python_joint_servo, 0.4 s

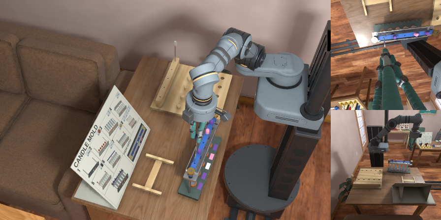R joints -9 -64 36 51 -37 112 8, 342 441 361, 1 3 -100, 49 -87 -2, 14. Torso joints 799. Base. Camera 241 1234 1498, 16 -60 -78, -97 -25 -1
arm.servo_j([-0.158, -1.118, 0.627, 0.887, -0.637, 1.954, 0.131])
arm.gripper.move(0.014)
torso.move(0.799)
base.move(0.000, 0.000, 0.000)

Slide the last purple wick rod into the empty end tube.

arm.servo_j([-0.120, -1.158, 0.640, 0.903, -0.607, 1.903, 0.159])
arm.gripper.move(0.007)
